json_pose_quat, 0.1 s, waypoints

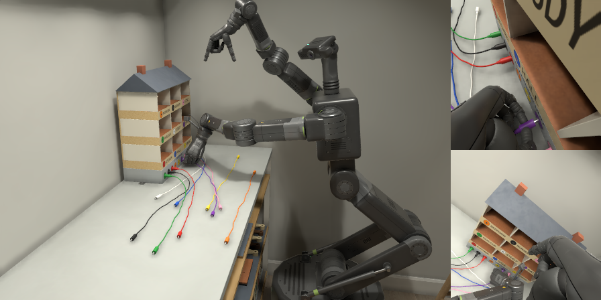R 497 82 497, 0 0 -100, 100 0 0, 72, tips 15 -12 123, 15 106 124, 6 44 74, -10 40 66, -21 39 60. L 685 -10 11, 45 -33 -83, -7 -94 33, 0, tips 19 -37 105, 19 -57 108, 7 -46 62, -10 -44 55, -22 -42 51. Base. Camera 157 1629 602, 19 -94 -30, -98 -20 -1
{"right": {"position": [0.497, 0.082, 0.497], "rotation": [0.002, -0.707, -0.707, 0.002], "gripper": 0.072, "thumb": [0.015, -0.012, 0.123], "index": [0.015, 0.106, 0.124], "middle": [0.006, 0.044, 0.074], "ring": [-0.010, 0.040, 0.066], "little": [-0.021, 0.039, 0.060]}, "left": {"position": [0.685, -0.010, 0.011], "rotation": [0.172, 0.957, 0.005, 0.234], "gripper": 0.000, "thumb": [0.019, -0.037, 0.105], "index": [0.019, -0.057, 0.108], "middle": [0.007, -0.046, 0.062], "ring": [-0.010, -0.044, 0.055], "little": [-0.022, -0.042, 0.051]}, "base": [0.000, 0.000, 0.000]}

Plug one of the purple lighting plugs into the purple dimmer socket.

{"right": {"position": [0.497, 0.083, 0.497], "rotation": [0.000, -0.707, -0.707, 0.000], "index": [0.016, 0.106, 0.124], "middle": [0.006, 0.044, 0.075]}, "left": {"position": [0.692, -0.009, 0.019], "rotation": [0.164, 0.950, 0.025, 0.264], "thumb": [0.023, -0.062, 0.087], "index": [0.025, -0.033, 0.089], "little": [-0.022, -0.043, 0.051]}}
